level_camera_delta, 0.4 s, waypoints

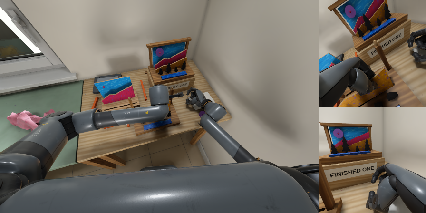R 172 591 443, -60 72 35, 30 -20 93, 11, tips 18 27 108, 26 65 109, 6 44 75, -13 41 66. L 13 554 358, 15 98 -10, 28 -15 -95, 0, tips 16 -39 124, 24 -56 125, 6 -56 125, -14 -43 56. Base. Head -4 57. Camera 638, 0 84 54, 100 0 0

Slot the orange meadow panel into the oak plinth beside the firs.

R500500500500500500501t500500500i500500500m500500500r500500500 L503501493514500504499t503479492i499511496m500511495r500500500 B500500500
